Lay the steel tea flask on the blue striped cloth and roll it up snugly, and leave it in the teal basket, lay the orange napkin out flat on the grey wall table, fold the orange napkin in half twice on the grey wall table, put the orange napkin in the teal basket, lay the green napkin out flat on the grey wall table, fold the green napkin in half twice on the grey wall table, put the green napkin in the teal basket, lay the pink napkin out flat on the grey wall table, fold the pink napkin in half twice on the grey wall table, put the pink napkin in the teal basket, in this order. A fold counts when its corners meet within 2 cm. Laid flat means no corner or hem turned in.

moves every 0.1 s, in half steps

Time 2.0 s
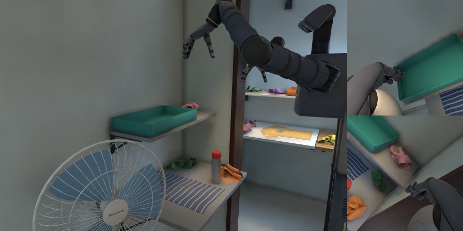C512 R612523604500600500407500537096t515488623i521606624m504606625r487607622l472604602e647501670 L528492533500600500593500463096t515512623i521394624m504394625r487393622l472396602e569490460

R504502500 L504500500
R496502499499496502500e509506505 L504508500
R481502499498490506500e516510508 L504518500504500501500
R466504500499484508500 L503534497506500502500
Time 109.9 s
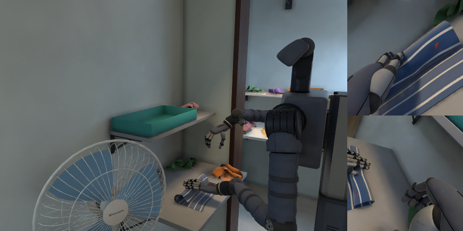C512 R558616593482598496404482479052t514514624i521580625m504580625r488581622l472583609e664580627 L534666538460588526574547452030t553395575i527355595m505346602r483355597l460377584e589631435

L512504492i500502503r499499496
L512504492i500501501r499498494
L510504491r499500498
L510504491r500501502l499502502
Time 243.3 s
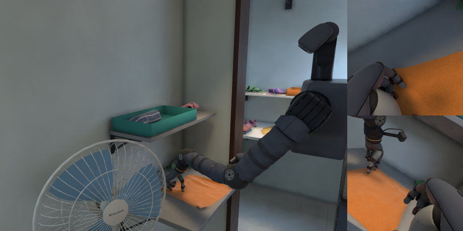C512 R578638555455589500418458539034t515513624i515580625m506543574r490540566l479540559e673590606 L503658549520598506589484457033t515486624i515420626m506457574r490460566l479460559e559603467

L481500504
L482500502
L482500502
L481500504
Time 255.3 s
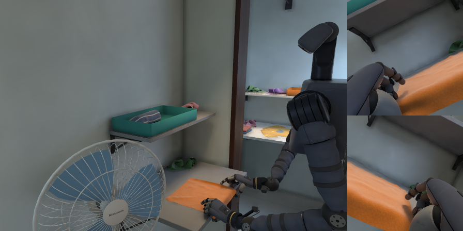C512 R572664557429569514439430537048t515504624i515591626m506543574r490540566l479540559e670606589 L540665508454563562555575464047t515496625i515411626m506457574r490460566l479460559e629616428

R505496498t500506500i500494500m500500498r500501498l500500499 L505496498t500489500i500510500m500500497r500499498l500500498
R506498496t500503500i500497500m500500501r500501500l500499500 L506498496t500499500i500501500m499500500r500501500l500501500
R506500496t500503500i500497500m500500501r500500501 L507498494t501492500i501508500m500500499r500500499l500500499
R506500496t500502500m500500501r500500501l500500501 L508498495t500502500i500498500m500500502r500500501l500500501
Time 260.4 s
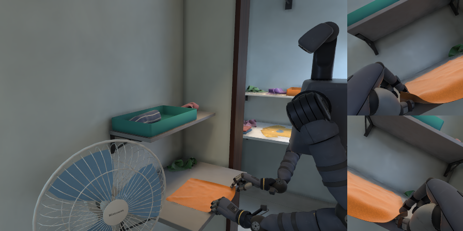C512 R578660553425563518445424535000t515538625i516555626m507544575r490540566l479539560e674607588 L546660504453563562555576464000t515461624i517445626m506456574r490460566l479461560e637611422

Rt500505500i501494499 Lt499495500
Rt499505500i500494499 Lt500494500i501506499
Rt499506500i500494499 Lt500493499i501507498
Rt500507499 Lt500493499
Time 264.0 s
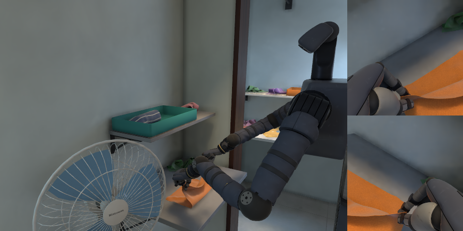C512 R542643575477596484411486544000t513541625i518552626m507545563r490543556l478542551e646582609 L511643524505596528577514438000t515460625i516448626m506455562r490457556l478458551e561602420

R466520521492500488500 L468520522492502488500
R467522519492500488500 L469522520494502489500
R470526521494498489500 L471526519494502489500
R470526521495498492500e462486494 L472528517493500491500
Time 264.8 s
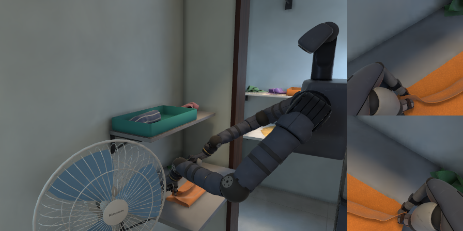C512 R529655583493596473410506543000t513541625i518552626m507545563r490543556l478542551e628578604 L499655532522596517576494435000t515460625i516448626m506455562r490457556l478458551e551599439

R482520512496500494500 L481520510496500494500
R489510506497500497500 L489512506497500497500
R495504502
R500500500 L500500500500500500500
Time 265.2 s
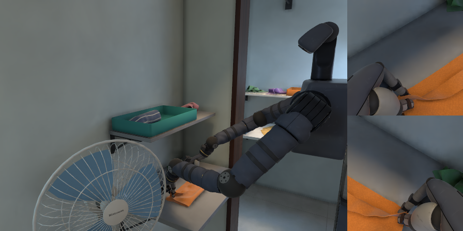C512 R527658584496596471410509542000t513541625i518552626m507545563r490543556l478542551e624578602 L497657533524596515576491435000t515460625i516448626m506455562r490457556l478458551e549598444

hold
L500500500
R500500500
hold
R499498502498498495500 L500498500497500497500
R499498502495498490500 L497498501493502491500
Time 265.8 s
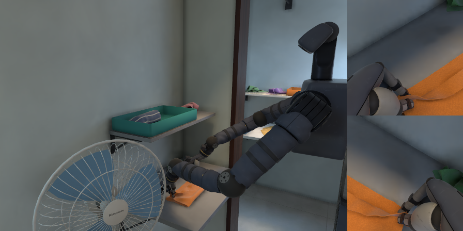C512 R527657584497595470410510542000t513541625i518552626m507545563r490543556l478542551e623577602 L497657533525596515576490435000t515460625i516448626m506455562r490457556l478458551e549597445

R496496505493496484500 L493498502491506486500
R496496505490494481500 L493496502487506484500
R495494507489492479500 L493494502484506481500
R496496505489492479500 L493494502484506481500
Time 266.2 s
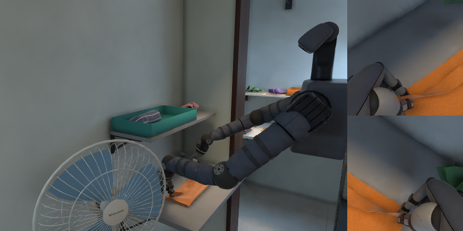C512 R527657585512593464411526537000t513541625i518552626m507545563r490543556l478542551e617575598 L496657533538593504571474434000t515460625i516448626m506455562r490457556l478458551e545593453

R497496503491494484500 L495494502489506485500
R499496502494496487500 L496496500491504490500
R499496502 L498498499495502496500
hold
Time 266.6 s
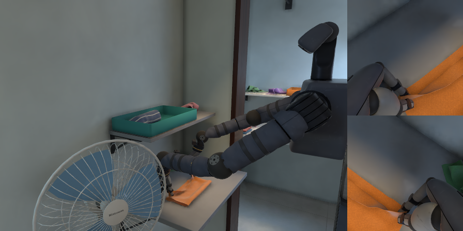C512 R526656585522589460412536532000t513541625i518552626m507545563r490543556l478542551e612575594 L496656533545589497566464434000t515460625i516448626m506455562r490457556l478458551e542589460

hold
hold
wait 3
L500498500
L500500500
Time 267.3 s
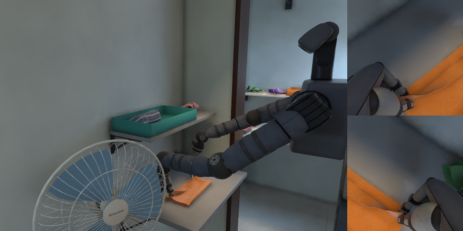C512 R527656585522589460412536533000t513541625i518552626m507545563r490543556l478542551e612575594 L496656533545589497566464434000t515460625i516448626m506455562r490457556l478458551e542589460

R500506500 L499504502
R497510501t503514496 L500510504t501487495i502512495
R488510504502502505500t503507497i500493497m500500503r500499502l500499501 L494510510504498506500t501493497i501506498m500501503r500501502l500501501
R480506507506504513500t503503498i499497498m500499506r500499503l500499503 L488506515509496510500t500496498i500502499m500502507r500501504l501502505
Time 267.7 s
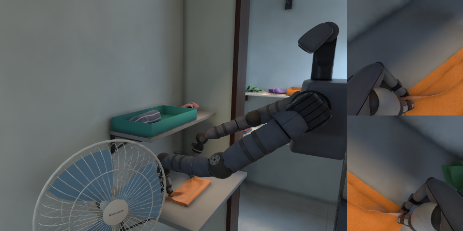C512 R525658586519590461412533534000t513541625i518552626m507545564r490542557l478541552e611576592 L494658534542591499568468434000t515462625i517449625m506456564r490458557l478459552e543589461

R484500507509506516500t502490499i497510500m500499510r500498508l501497506 L489502511510496513500t500507499i499489500m500501507r500503507
R492498505509506516500t503497499i499505500m500499508r500499505l501498507e515494521 L493498506511496515500t500500499i499493500m500500506r500502507l500501504
R494496504509504516500t503489500i498512500m500500505 L495496502511494515500t500506499i498486499m500500506r500501505
R495494502508504514500t500496500i499504500r500500502 L495494502510494513500t500502500i500496500m500501503r500500502l500500502
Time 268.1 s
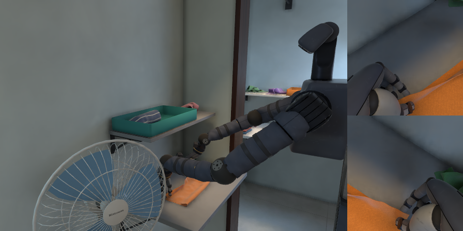C512 R522657588506594467410519539004t516533624i516561625m507543574r490541563l479539559e614575596 L492657536532594508573481434003t515465624i515438625m506457573r490460565l478460557e545592457

R497492501503504508500t500489500i499510500 L497492501506498507500t500510500i499491500m500500502r500500502
R500488504t500496500i500503500r500500502 L496488499t500506500i500497500l500500502
R502484505t500490500i500510500r500500502 L497486497t500512500i499489500e493492491
R506482502t500486500i500514500 L500482496502500501500t500515500i500485500
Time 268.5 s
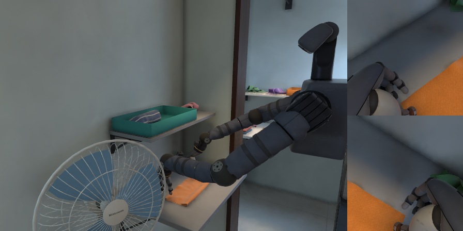C512 R522654588504595468410517540018t515524624i515570625m507544574r491540566l479539559e616574598 L492655536530595510574483434018t515476624i515430625m507456574r490460566l478460559e544592454

R512474492502500505500 L512474492503500503500l501501501
R521464485505500508500 L523466485503498508500
R527460480507500509500 L530460484505498510500
R530460479507500509500i500501500 L532458484505500508500
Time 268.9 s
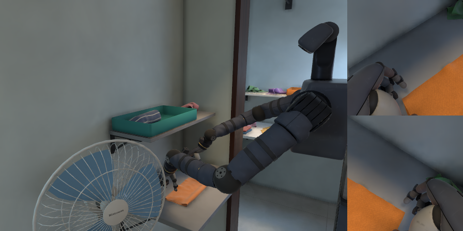C512 R526647585498596472409510541033t515514624i515580625m507544574r491540566l479539559e623571605 L496647533524596513575490435033t515486624i515420625m506456574r490460566l479461559e545594444

R528462479506500507500 L530460484505500508500
R525462480506500507500e529484524 L528462483505500508500
R527462480505500508500e528486522 L530462484505500508500
R526464482505500508500 L527464485505500508500
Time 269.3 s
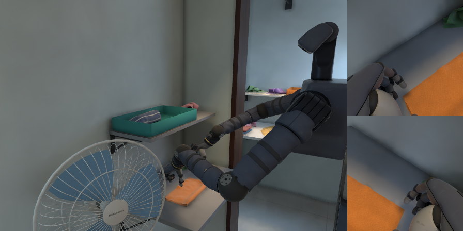C512 R532638581491597477409502542034t515513624i515580625m507544574r491540566l479539559e630568611 L502638530517597517576498435034t515486624i515420625m506456574r490460566l479461559e547595434

R516476487 L516476491
R506492496502500501500
L499500502500500500500
R497504501
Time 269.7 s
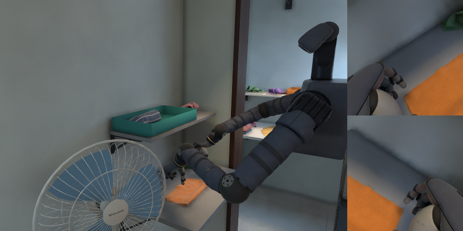C512 R533636580490597478409500542034t515513624i515580625m507544574r491540566l479539559e632567612 L504636529516597518576500435034t515486624i515420625m506456574r490460566l479461559e548595431

hold
hold
hold
R501500498
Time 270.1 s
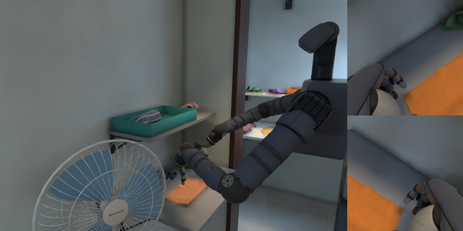C512 R533636580490597478409500542034t515513624i515580625m507544574r491540566l479539559e632567612 L504636529516597518576500435034t515486624i515420625m506456574r490460566l479461559e548595431

hold
hold
hold
R501508496499500497500t500501500i500499500 L502510501499502497500t500499500i500501500
R500520494497498497500t500503500i500497500 L503522503497502497500t500497500i500504500
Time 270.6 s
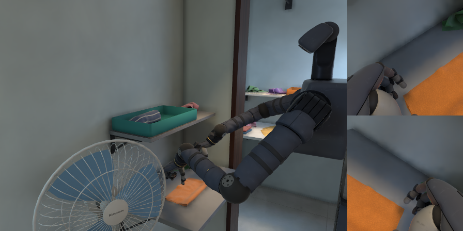C512 R534637580491597478409501542033t515514624i515580625m507544574r491540566l479539559e632568611 L504637529517597518575499434033t515486624i515420625m506456574r490460566l479461559e548595431

R497534490496496494500t500505500i500496500r499500499 L504534506495504496500t500495500r500500499
R495544490497496492500t500503500r499500500 L506542507494504493500t500497500
R494546487497496492500t500503500i500497500 L508546507494504493500t500498500i500502500
R495544485497496492500t500507499i500493499m500500498r500500498l500501498 L508546507494504493500t500494499i500507499m500500498r500499498l500500498
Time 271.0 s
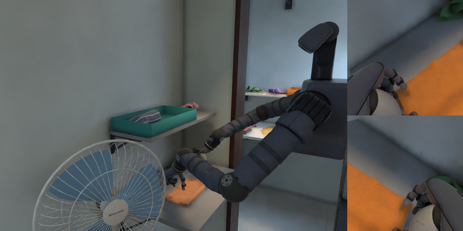C512 R533646577497597475408507539028t515517624i515576625m507544574r490540566l479539559e628571608 L506646530521597513573493432028t515482624i515424625m506456574r490460566l479461559e549596435

R497544486497496490500t500504500i500496500m499500500r501500500l500500501e475508482 L507546509494504493500t500501500i500501500m499500500r500500501l500500501
R498544489497496490500t500503500i500496500l501500500 L507544509494504493500t500496500i500504500m500500499r500499500l500500499
R495534490496496494500i500499500r500500501l500500501 L506536507494504493500t500499501m500500501r500500501l500500501
R497526492497496497500t500502500i500497500 L503526503t500497500
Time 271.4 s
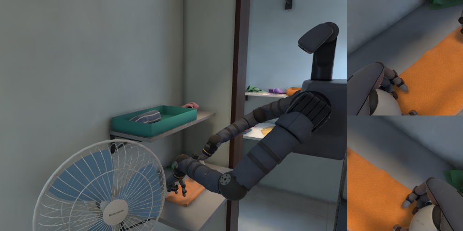C512 R532655574504596472408514536021t515522624i515571625m506543574r491540566l479539559e623573604 L507656532527596508571486431022t515479624i515428625m506457573r490460565l479461559e549598441

R500518496499498497500t500501500i500499500m500500501 L502516501498502499500t500493499i500507499m500500499r500500498l500500499
R501510498t500503500i500496500m501500500 L503510499t500498500i500501500m500500501r499500500l501500500
R502508501t499500500i500501500m500500501 L500508500t500495499i500504499m500500499r500500499l500500499
R500508500t500499500 L500508500t500503501i500497501m500500501r500500501l500500501
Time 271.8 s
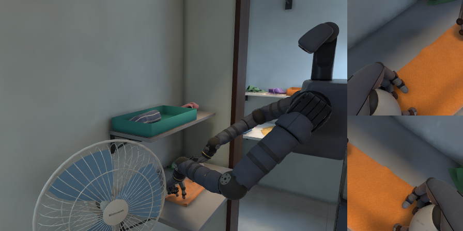C512 R532658574505596472407515535017t515524624i515569625m506543574r490540566l478539559e622575602 L507658532528596507570485430016t515475624i515432625m506457573r490460565l479461559e550598442

R500504500 L500504500r500500501
hold
R503500499 L503500497t500501500
R506500496 L506500496
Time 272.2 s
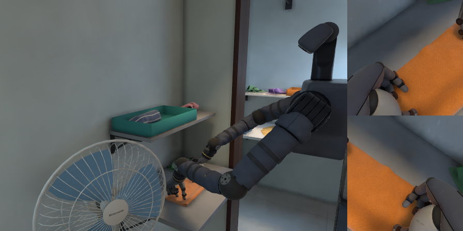C512 R532659573505596472407515535020t515522624i516571625m506543575r490540566l478539559e622575602 L508659532527596507570485430019t515477625i515429626m506457574r490460566l478461560e550598442

R506500496 L506500496
R506500496 L506500496
R508500497 L506500496
R508500497 L508500497
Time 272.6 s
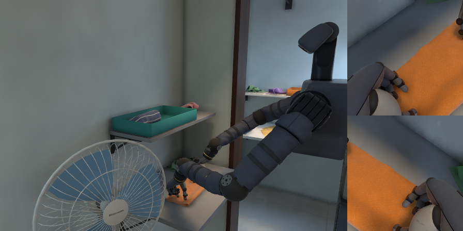C512 R534659573505596472407515535020t515522624i516571625m506543575r490540566l478539559e623576603 L509659531527596507570485430019t515477625i515429626m506457574r490460566l478461560e550599440

L505500498i499500500
hold
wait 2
Li500500499
R500492500t500499500i500501500 L500494500t500501500i500498499
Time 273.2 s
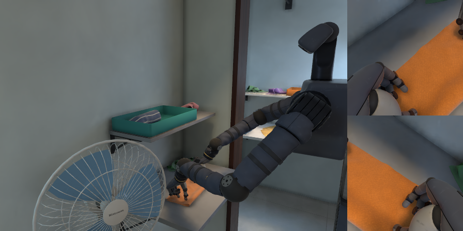C512 R534659572505596472407515535020t515522624i516571625m506543575r490540566l478539559e624576603 L509659531527596507570485430019t515477625i515429625m506457574r490460566l478461560e551599440

R503480499 L500480500e491490495
R508466501t500496500i500504500 L500464500t500504500i500496501
R512452502 L502454501499504502500t500504500
R519452505501496503500t500496500i499503500 L503456503500510506500t500504500i500497500
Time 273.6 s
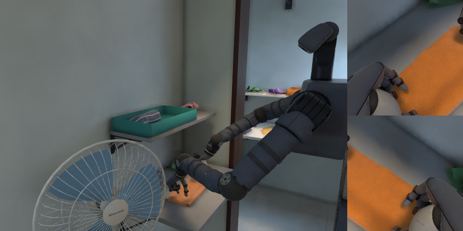C512 R536652572505596472407515535025t515519624i516575625m506543575r490540566l478539559e626572606 L509652531527596506569485429024t515480625i515425626m506457574r490460566l478461560e549597438

R529462509502492505500e531474529 L506468507498518510500
R536472512502488507500t500498500i500502500e540476530 L512480513497524514500t500502500i500498500
R543478517502488507500i500502500e546480531 L514484518499526514500t500502500
R547484518502488507500t500498500i500502500 L519486522499526514500t500502500i500498500
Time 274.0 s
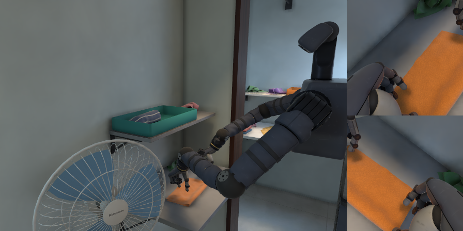C512 R543645575502597474404510528028t515517624i515577625m506543575r490540566l478539559e634567613 L511647533518598501558491419028t515483625i515423626m506457574r490460566l478461560e547595438

R548484519502488507500 L522486526498526516500t500502500
R550486520502488507500t500498500i500502500 L523490528498526516500t500502500i500498500
R550490520502488507500t500498500 L523494530499526514500
R547490518502488507500t500498500i500502500 L523496530497526514500t500502500i500498500
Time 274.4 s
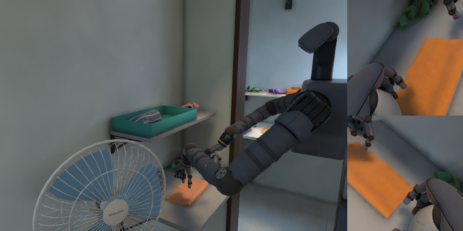C512 R554642580499597476402503519031t515515624i515579625m506543575r490540566l478539559e647564618 L516645539506600497541495409031t515485625i515421625m506457574r490460566l478461560e546594442

R543490517502490507500 L521498530499526514500
R540492513502490507500 L521500528499526513500
R537492510502490507500 L520500527500528511500
R534492511502490507500 L518500531502528511500
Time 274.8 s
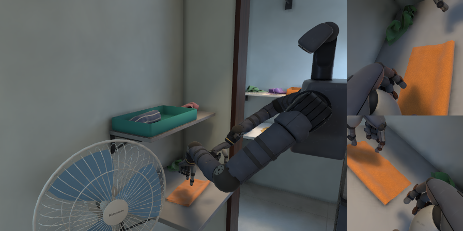C512 R563640583495597477401497511033t515514624i515580625m506543575r490540566l478539559e657562621 L520645546495600496522497402033t515486625i515420625m506457574r490460566l478461560e545593446

R532494510502490507500 L517500533502528511500
R531494510502490507500 L517502533503528510500
R531494510502490505500 L515500534503528510500
R531492508502490505500 L516502536501528509500
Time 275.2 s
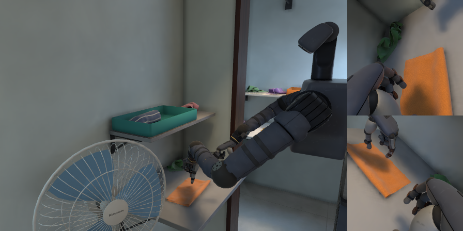C512 R570638585492597478400492504033t515514624i515580625m506543575r490540566l478539559e665558622 L523645553486599500500500400033t515486625i515420625m506457574r490460566l478461560e544592452

R529494509500490506500 L517502539503528510500
R527496508500490506500 L519504540503528510500
R528494506502490507500 L520504542503528510500
R526494506502490505500 L521506547503528510500
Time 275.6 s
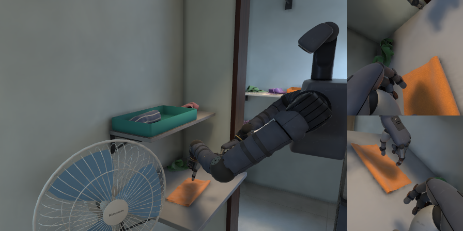C512 R576637587488597478401487496033t515514624i515580625m506543575r490540566l478539559e671555623 L527646563479598505478500402033t515486625i515420625m506457574r490460566l478461560e544591460

R522494504502492505500 L522512547503528508500
R520496504502494505500 L524520550503526508500
R520496504503494503500 L524524550505524508500
R514496501503494503500 L524522544506520507500
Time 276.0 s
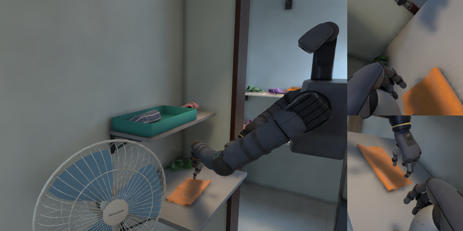C512 R581636588486597480402484490033t515514624i515580625m506543575r490540566l478539559e675551623 L532650574475596512459501409033t515486625i515420625m506457574r490460566l478461560e547590471

R510498502 L517518533502516505500
R506500500502498501500 L509512521501510503500
R503500499
hold
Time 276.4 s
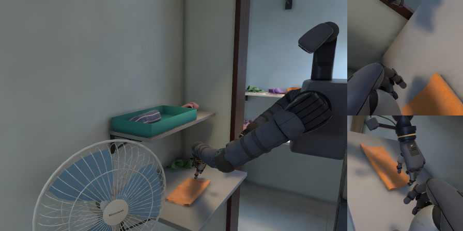C512 R582636589485597481402482488033t515514624i515580625m506543575r490540566l478539559e676551623 L534652579474595515452501413033t515486625i515420625m506457574r490460566l478461560e550590477

hold
hold
L499512497
L499526497500498500500
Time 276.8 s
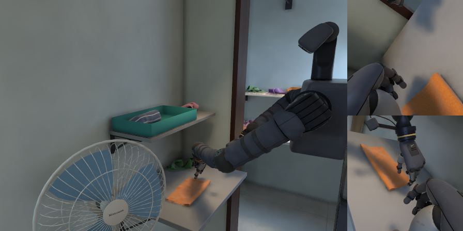C512 R582636589485597481402483488033t515514624i515580625m506543575r490540566l478539559e676551623 L534653579474595515452501412033t515486625i515420625m506457574r490460566l478461560e550591476

L498532495
L498530495501498503500
L497518497
hold
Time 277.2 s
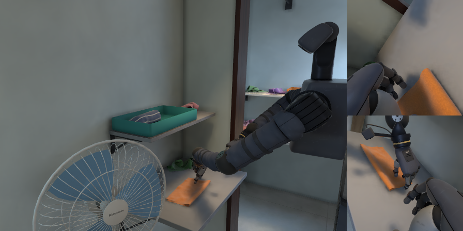C512 R582636589485597481402483488033t515514624i515580625m506543575r490540566l478539559e676551623 L534659578473595516453501412033t515486625i515420625m506457574r490460566l478461560e552593477

hold
L501500498
L501502498
hold
L500502500
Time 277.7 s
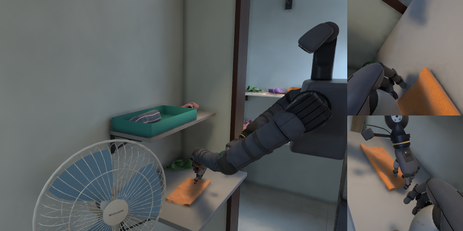C512 R582636589485597481402483488033t515514624i515580625m506543575r490540566l478539559e676551623 L534660578473595516453501412033t515486625i515420625m506457574r490460566l478461560e552593477

L500504500
hold
hold
L500502500
Lt501500500
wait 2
L501502498t501497500i500503500
